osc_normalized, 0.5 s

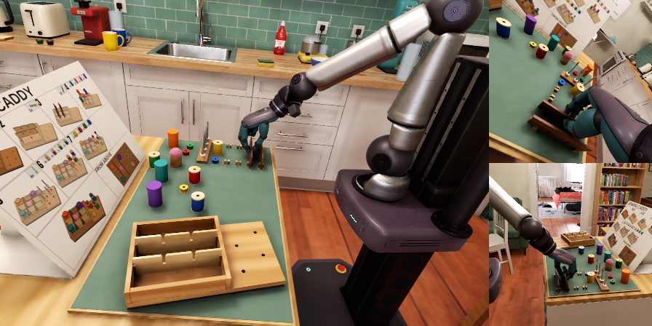R 415 -142 892, 5 0 -100, 99 -12 5, 0, tips 15 38 124, 24 53 125, 6 53 125, -10 40 65, -21 39 59. Base. Camera 551 626 1310, -13 -84 -52, -99 10 10

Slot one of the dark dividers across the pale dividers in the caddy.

[-0.001, -0.001, 0.076, 0.000, 0.000, 0.000, 0.99, 0.006, 0.053, -0.025, -0.004, -0.029, -0.012, -0.002, -0.032, -0.020, 0.001, -0.003, -0.023, 0.002, -0.001, -0.023, 0.000, 0.000, 0.000]
